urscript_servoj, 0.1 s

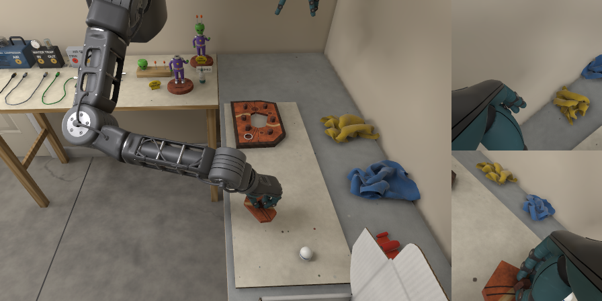R joints -18 48 23 93 72 -61 -38, 435 -548 97, 0 0 -100, 94 34 0, 9, tips 15 33 124, 24 57 125, 6 56 124, -10 42 56. L joints 89 23 -74 105 57 -97 75, 532 2 412, 0 0 -100, -100 0 0, 96, tips 15 12 123, 21 -106 124, 4 -106 125, -13 -107 122. Torso joints 595. Base. Camera 362 -1014 762, -4 71 -71, 100 6 0
servoj([-0.3131, 0.8407, 0.3966, 1.6276, 1.2575, -1.0585, -0.6566]) # right
rq_move(230) # right
set_thumb([0.015, 0.033, 0.124]) # right
set_index([0.024, 0.057, 0.125]) # right
set_middle([0.006, 0.056, 0.124]) # right
set_ring([-0.010, 0.042, 0.056]) # right
servoj([1.5593, 0.4047, -1.2952, 1.8278, 0.9869, -1.6989, 1.3007]) # left
rq_move(0) # left
set_thumb([0.015, 0.012, 0.123]) # left
set_index([0.021, -0.106, 0.124]) # left
set_middle([0.004, -0.106, 0.125]) # left
set_ring([-0.013, -0.107, 0.122]) # left
set_torso([0.595])
set_base([0.000, 0.000, 0.0000])

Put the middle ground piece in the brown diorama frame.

servoj([-0.3726, 0.7837, 0.3731, 1.8472, 1.0618, -1.0319, -0.3608]) # right
rq_move(255) # right
set_thumb([0.016, 0.044, 0.120]) # right
set_index([0.022, 0.050, 0.122]) # right
set_middle([0.005, 0.052, 0.122]) # right
